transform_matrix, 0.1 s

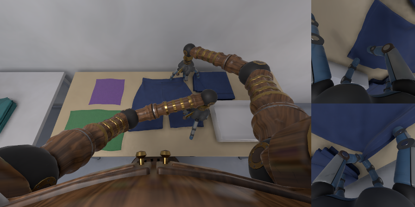R 789 -273 855, -1 -8 -100, 100 -1 -1, 0, tips 0 -11 173, 115 0 177, 1 9 172, -116 0 177. L 410 -273 891, 1 0 -100, 28 96 0, 40, tips 0 30 179, 146 0 158, 0 -30 179, -146 0 157. Base. Camera 102 -5 1704, 46 -1 -89, -3 -100 0
right matrix: 0.009 1.000 -0.010 0.789 0.997 -0.010 -0.082 -0.273 -0.082 -0.009 -0.997 0.855; gripper: 0.000; thumb: 0.000 -0.011 0.173; index: 0.115 0.000 0.177; middle: 0.001 0.009 0.172; ring: -0.116 0.000 0.177
left matrix: -0.961 0.278 0.012 0.410 0.278 0.961 0.002 -0.273 -0.011 0.005 -1.000 0.891; gripper: 0.040; thumb: 0.000 0.030 0.179; index: 0.146 0.000 0.158; middle: 0.000 -0.030 0.179; ring: -0.146 0.000 0.157
base: 0.000 0.000 0.000

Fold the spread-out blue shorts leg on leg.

right matrix: 0.009 1.000 -0.009 0.789 0.997 -0.009 -0.082 -0.273 -0.082 -0.009 -0.997 0.855; thumb: 0.000 0.007 0.161; index: 0.116 0.000 0.177; middle: 0.000 -0.017 0.152
left matrix: -0.949 0.315 0.005 0.397 0.315 0.949 -0.006 -0.303 -0.007 -0.004 -1.000 0.890
